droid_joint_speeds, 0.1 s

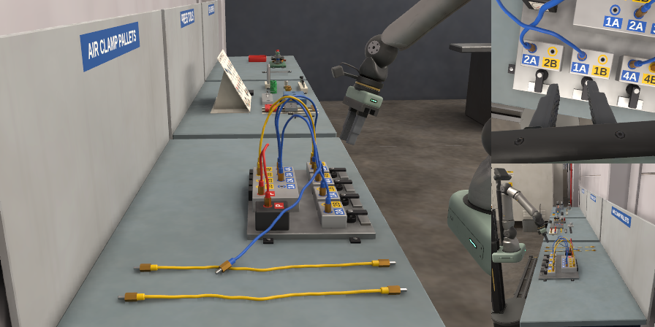R joints 16 -5 -13 135 21 37 -59, 378 -128 205, 33 9 -94, 25 -97 0, 32. Torso joints 487. Base. Camera 587 1189 552, 3 -95 -30, -100 -3 -2

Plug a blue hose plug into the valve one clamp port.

[-0.05, -0.08, 0.64, -0.31, -0.87, 0.49, 2.26, 0.71, 0.000, 0.000, 0.000, 0.00]
